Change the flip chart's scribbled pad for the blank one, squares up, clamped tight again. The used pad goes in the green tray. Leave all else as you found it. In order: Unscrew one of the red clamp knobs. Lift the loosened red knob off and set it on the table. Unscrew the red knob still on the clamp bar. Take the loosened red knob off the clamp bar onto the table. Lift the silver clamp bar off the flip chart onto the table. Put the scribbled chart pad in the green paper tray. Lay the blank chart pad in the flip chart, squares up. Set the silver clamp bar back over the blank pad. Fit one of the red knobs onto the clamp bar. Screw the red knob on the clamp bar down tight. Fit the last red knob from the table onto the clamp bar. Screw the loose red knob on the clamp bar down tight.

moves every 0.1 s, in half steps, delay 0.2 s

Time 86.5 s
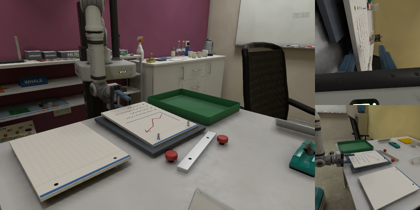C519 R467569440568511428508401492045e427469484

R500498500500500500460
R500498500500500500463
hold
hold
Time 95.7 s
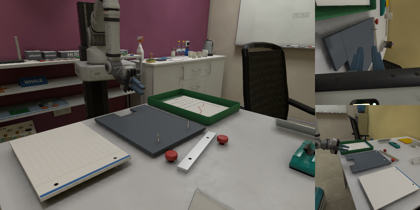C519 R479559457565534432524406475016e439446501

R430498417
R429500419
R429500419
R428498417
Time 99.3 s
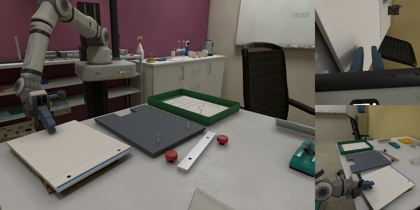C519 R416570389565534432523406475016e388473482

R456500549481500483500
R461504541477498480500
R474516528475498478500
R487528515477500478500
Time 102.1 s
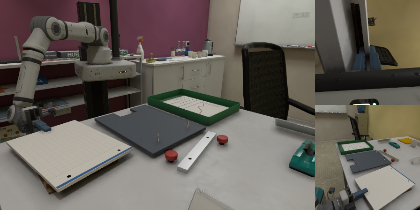C519 R411576394578500437500400500008e378497479

R500478502
R500454502
R502426502
R509414509
R534426528498502498500
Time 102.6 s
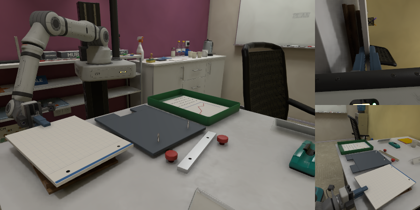C519 R411570394578502437501400499008e378492479

R561448548500506500500
R576474561502506502500
R582492566502504500500
R581500568502504500500
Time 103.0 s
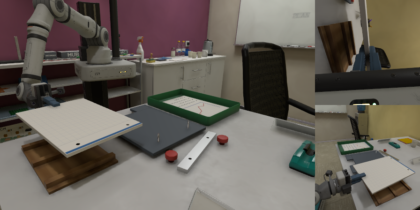C519 R420557401575503434503400498008e383474482

R584500566502504502500
R583498568502504502500
R583500568502504500500
R583500568502504500500
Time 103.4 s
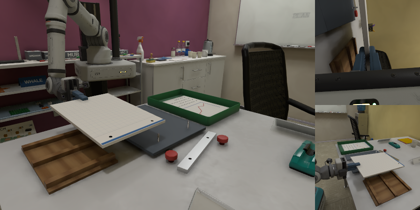C519 R437557416572508431505400495008e395464484

R582500566500502502500
R582498566500500500500
R578500564500500498500
R562506552
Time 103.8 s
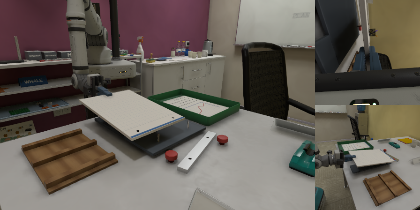C519 R454557431569511428508401492008e411459486

R544514537
R523514518
R508510507
R500502500496500498500
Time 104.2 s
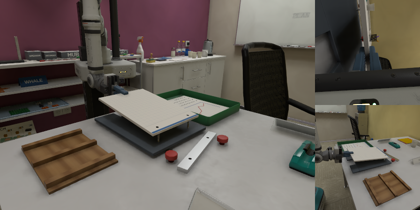C519 R466560442569512428508401491008e424459488

R498500500
hold
hold
R500498498
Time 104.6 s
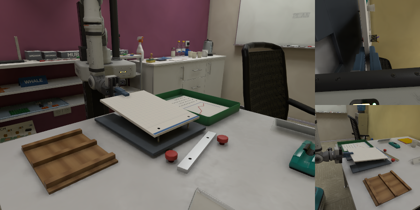C519 R466561442569511428508401492008e425461487

hold
R500504498
R500510500
R500512500
R500512500
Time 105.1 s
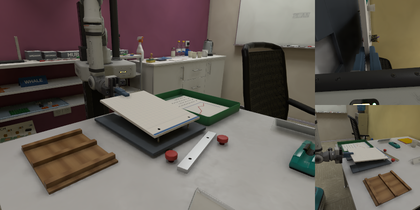C519 R466561441569511428508401492008e425461487

R500516500
R500520500
R500518500
R500512500
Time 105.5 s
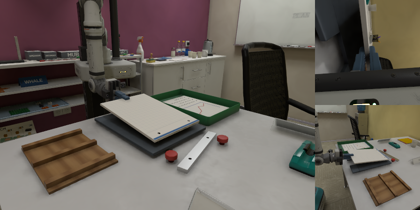C519 R466565441569511428508401492008e426465485

R500506500
R500502500
hold
hold
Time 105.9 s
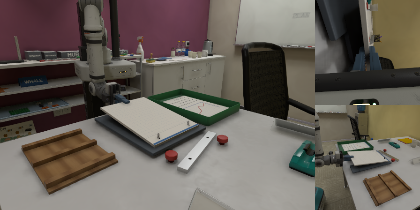C519 R466568441569511428508401492008e426468484

hold
R500498500500500500540
R500498500500500500540
R500500500498500500540
R500500500498500500540
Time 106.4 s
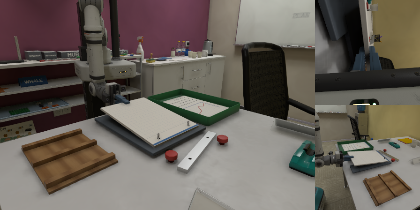C519 R466569441568512428508401491008e426468484

R500498500500500500540
R500498502500500500535
hold
hold
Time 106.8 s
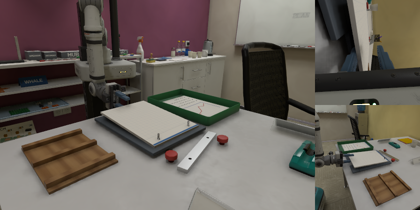C519 R466569441568511428508401492043e426469484

hold
hold
R498504500502500502500
R498510502508500507500
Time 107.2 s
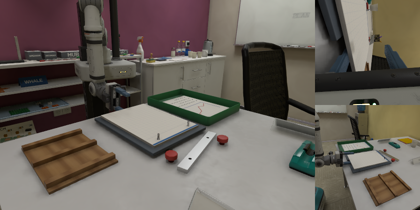C519 R466569441568511428508401492070e426469484

R491508511510500507500
R480504525506500504500
R470494532
R465476536
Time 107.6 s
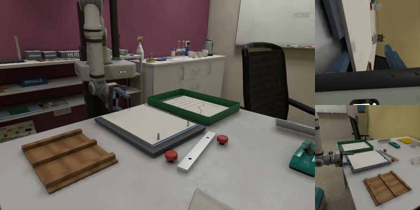C519 R466570442568516429511401488069e425467485

R472454530
R487434515
R498430504
R502438500
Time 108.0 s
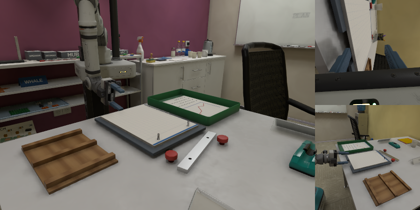C519 R459565449568517429512402487069e420462486

R500458500
R500480500
hold
hold
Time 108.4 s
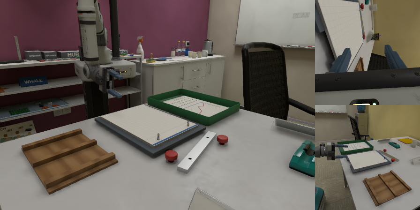C519 R459552449568517429512402487069e418449493

hold
B502500500
B508500500
B516500500
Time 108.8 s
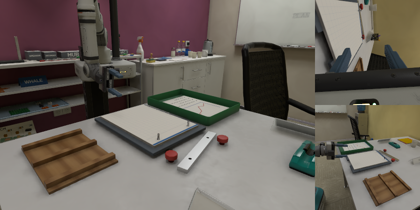C519 R459552449568517429512402487069e418448494

B524500501
B531500501
B538500501
B542500502
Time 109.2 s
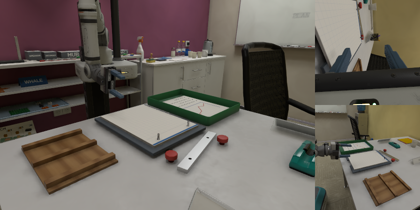C519 R462552442568517429512402487069e421448488

B545500502
B546500502
B545500503
B542500503
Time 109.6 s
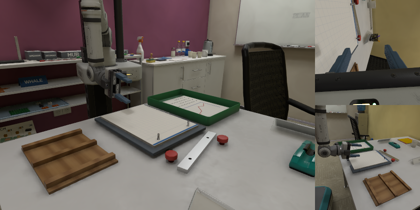C519 R471552426568517429512402487069e430448472

B538500503
B532501503
B524501503
B516501502
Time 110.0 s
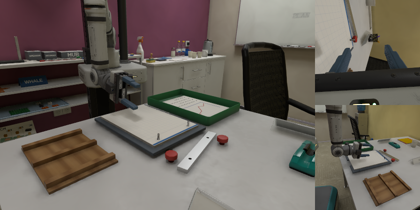C519 R479552410568517429512402487069e438448456

hold
hold
hold
hold
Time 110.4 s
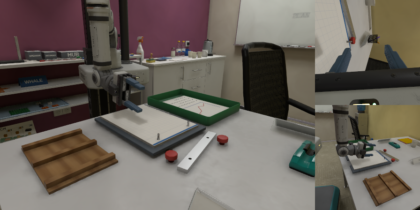C519 R483552406568517429512402487069e442448450

hold
hold
R511506491510506525474 B500500500
R522512480520512548500
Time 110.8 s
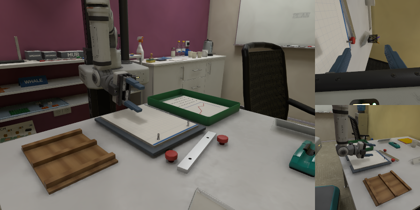C519 R482552406568517429512402487069e442448450

R532510476526514552500
R536510473529514546500
R540508469531514538500
R547508467534516531500
